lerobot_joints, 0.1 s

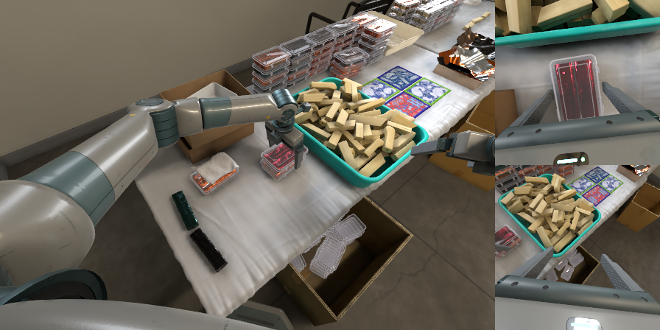R joints 86 72 -92 130 -129 71 69, 592 -382 281, 59 -4 -81, -7 -100 0, 119. L joints 67 14 -85 73 -116 72 23, 700 2 61, 16 -12 -98, -62 -79 0, 122. Torso joints 776. Base. Head 13 53. Camera 128 14 733, 59 13 -80, 22 -98 0
{"right_j1.pos": 85.5, "right_j2.pos": 72.4, "right_j3.pos": -91.8, "right_j4.pos": 130.2, "right_j5.pos": -128.6, "right_j6.pos": 70.7, "right_j7.pos": 69.0, "right_grip.pos": 93, "left_j1.pos": 67.0, "left_j2.pos": 13.6, "left_j3.pos": -84.8, "left_j4.pos": 73.2, "left_j5.pos": -116.1, "left_j6.pos": 72.4, "left_j7.pos": 22.7, "left_grip.pos": 96, "t1.pos": 776.1, "forward.pos": 0.0, "left.pos": 0.0, "turn_left.pos": 0.0, "pan.pos": 12.6, "tilt.pos": 52.8}

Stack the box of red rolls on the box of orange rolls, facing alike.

{"right_j1.pos": 85.6, "right_j2.pos": 72.4, "right_j3.pos": -91.8, "right_j4.pos": 130.3, "right_j5.pos": -128.6, "right_j6.pos": 70.7, "right_j7.pos": 69.0, "right_grip.pos": 93, "left_j1.pos": 69.5, "left_j2.pos": 14.8, "left_j3.pos": -83.8, "left_j4.pos": 77.0, "left_j5.pos": -114.6, "left_j6.pos": 75.5, "left_j7.pos": 24.4, "left_grip.pos": 96, "t1.pos": 776.2, "forward.pos": 0.0, "left.pos": -0.1, "turn_left.pos": 0.0, "pan.pos": 12.7, "tilt.pos": 52.8}
